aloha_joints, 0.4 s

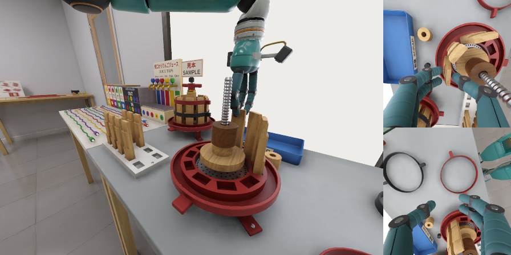R joints 100 63 -72 118 103 -90 -69, 387 -144 214, 0 0 -100, -82 57 0, 44, tips 0 -31 145, 12 30 146, -12 30 147. L joints 100 41 -74 77 -85 90 -137, 537 80 185, 3 0 -100, -97 25 -3, 18, tips 0 18 145, 12 -17 146, -12 -17 147. Torso joints 477. Base. Head 27 20. Camera 191 42 252, 84 43 -34, 45 -89 0
[1.743, 0.709, -1.298, 1.346, -1.483, 1.579, -2.390, 0.14, 0.000, 0.018, 0.145, 0.012, -0.017, 0.146, -0.012, -0.017, 0.147, 1.741, 1.108, -1.251, 2.054, 1.804, -1.571, -1.210, 0.35, 0.000, -0.031, 0.145, 0.012, 0.030, 0.146, -0.012, 0.030, 0.147, 0.477, 0.000, 0.000, 0.000, 0.470, 0.346]

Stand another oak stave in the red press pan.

[1.767, 0.803, -1.290, 1.334, -1.452, 1.628, -2.093, 0.19, 0.000, 0.021, 0.145, 0.012, -0.020, 0.146, -0.012, -0.020, 0.147, 1.742, 1.105, -1.251, 2.053, 1.803, -1.572, -1.208, 0.36, 0.000, -0.032, 0.145, 0.012, 0.031, 0.146, -0.012, 0.031, 0.147, 0.477, 0.000, 0.000, 0.000, 0.470, 0.346]
